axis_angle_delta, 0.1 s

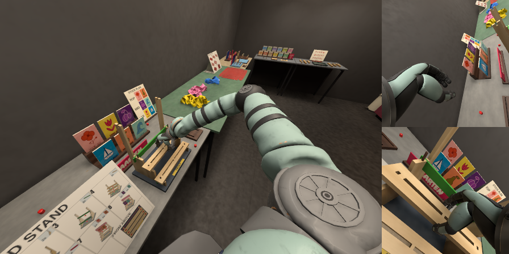R 544 -182 142, 3 3 -100, 86 52 4, 42, tips 12 10 104, 20 64 106, 5 65 105. L 451 324 439, 26 -5 -96, -93 25 -26, 18, tips 13 -24 105, 20 -54 105, 6 -54 105. Base. Head -33 38. Camera 90 -46 672, 63 -43 -64, -54 -84 3

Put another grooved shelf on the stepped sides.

right position: 0.1 0.0 0.2; rotation: -0.64 0.77 0.00 1.7; gripper: 2.7; thumb: 0.1 1.1 -0.1; index: 0.0 -0.5 -0.1; middle: 0.0 -0.4 -0.1
left position: 0.0 0.1 0.0; rotation: -0.59 -0.75 -0.29 0.1; gripper: 1.8; thumb: 0.0 0.0 0.0; index: 0.0 0.0 0.0; middle: 0.0 -0.1 0.0
base: 0.0 0.0 0.0
head: 0.1 0.0
